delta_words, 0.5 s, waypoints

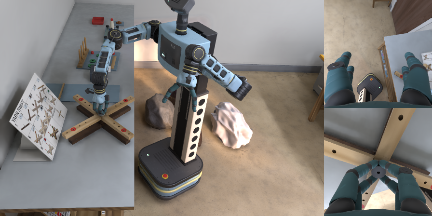R -267 1091 1340, 0 100 0, 34 0 94, 1, tips 19 -7 130, 19 10 131, -19 11 130, -19 -8 130. L 131 760 1012, -21 88 -43, -98 -16 15, 112, tips 19 66 131, 19 -66 131, -19 -66 131, -19 66 131. Base. Camera 1196, 5 61 79, 100 -7 0

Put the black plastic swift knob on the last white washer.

R right 1 down 2 cw 71 close 1t499507497i500487494m500490496r500512495 L right 0 B500500500
